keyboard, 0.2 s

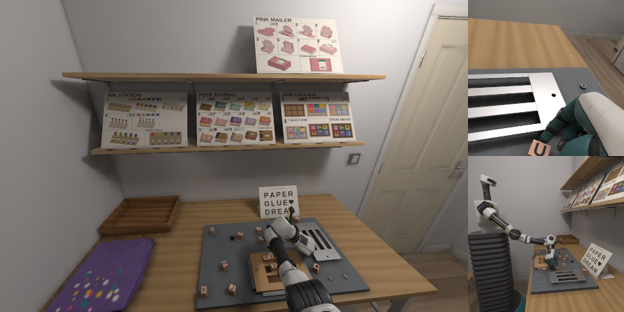R 345 705 550, 19 91 36, 89 0 -46, 13, tips 15 27 124, 15 67 125, 6 44 74, -10 40 66, -21 39 59. Base. Camera 757, 0 37 93, 100 0 0

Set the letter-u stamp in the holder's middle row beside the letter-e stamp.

> d1 f3 w1 x5 thumb 0 3 0 index 0 -3 0
